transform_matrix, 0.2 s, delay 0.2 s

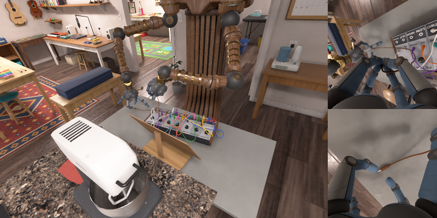R 565 -362 30, 0 0 -100, 95 30 0, 39, tips 0 -30 163, 146 0 157, 0 28 163, -146 0 158. L 568 -95 224, -16 -55 -82, -51 76 -40, 5, tips 0 9 178, 10 0 179, 0 -15 178, -14 0 178. Base. Camera 1362 640 879, -62 -51 -59, -58 81 -9
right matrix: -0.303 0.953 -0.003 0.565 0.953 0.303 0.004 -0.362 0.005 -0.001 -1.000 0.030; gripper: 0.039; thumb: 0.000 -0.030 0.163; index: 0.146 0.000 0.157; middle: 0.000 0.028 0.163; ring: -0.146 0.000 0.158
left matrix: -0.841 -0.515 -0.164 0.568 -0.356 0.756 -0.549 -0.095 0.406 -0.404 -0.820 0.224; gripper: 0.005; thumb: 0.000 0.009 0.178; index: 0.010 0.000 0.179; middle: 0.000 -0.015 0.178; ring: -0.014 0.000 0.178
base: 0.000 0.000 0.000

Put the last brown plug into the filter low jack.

right matrix: -0.311 0.950 -0.002 0.564 0.950 0.311 -0.003 -0.361 -0.003 -0.002 -1.000 0.003; gripper: 0.025; thumb: 0.000 -0.022 0.163; index: 0.145 0.000 0.158; middle: 0.000 0.021 0.163
left matrix: -0.841 -0.515 -0.164 0.568 -0.356 0.756 -0.549 -0.095 0.407 -0.403 -0.820 0.224; gripper: 0.000; thumb: 0.000 -0.010 0.165; index: -0.020 -0.002 0.157; middle: 0.000 0.018 0.154; ring: 0.016 -0.005 0.157
